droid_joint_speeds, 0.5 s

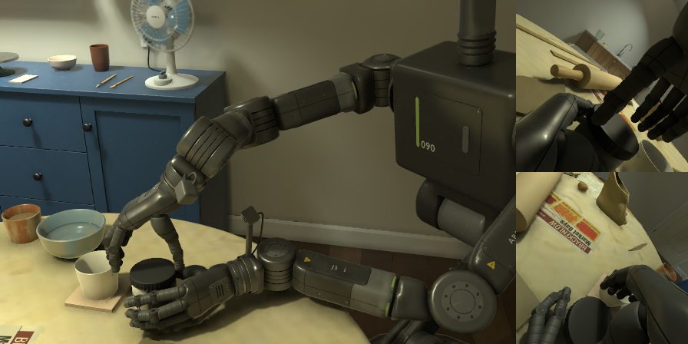R joints 90 10 -68 63 35 -95 76, 693 -96 102, 0 0 -100, 83 -55 0, 87, tips 15 -5 124, 22 97 126, 4 97 126, -13 97 122, -27 94 107. L joints 55 1 -61 70 -42 -47 161, 694 -98 52, 69 -70 -17, -72 -69 -9, 96, tips 15 11 123, 21 -103 125, 3 -104 126, -13 -105 122, -28 -103 103. Torso joints 170. Camera 932 614 586, -49 -77 -41, -84 54 0

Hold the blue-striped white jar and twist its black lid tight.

[-0.13, 0.51, 0.31, 0.86, 0.03, 0.02, 0.50, 0.12, 0.000, 0.002, 0.000, 0.000, 0.000, 0.000, 0.000, 0.000, 0.000, 0.000, 0.000, 0.000, 0.000, 0.000, 0.000, -0.08, 0.45, 0.05, 0.98, 0.66, -0.57, -0.64, 0.00, 0.000, 0.000, 0.000, 0.000, 0.000, 0.000, 0.000, 0.000, 0.000, 0.000, 0.000, 0.000, 0.000, 0.000, 0.000, -0.001]
